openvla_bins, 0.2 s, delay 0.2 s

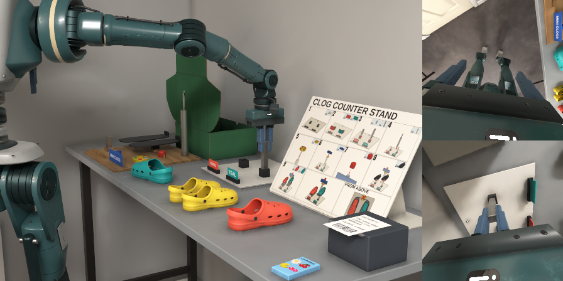R 164 21 1793, 1 98 21, -89 11 -44, 15. L -605 -157 1809, 1 98 21, 99 2 -14, 110. Base. Camera 1294, -1 -98 -21

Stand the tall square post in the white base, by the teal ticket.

128 129 128 128 128 128 0 128 128 128 128 128 128 255 128 128 128
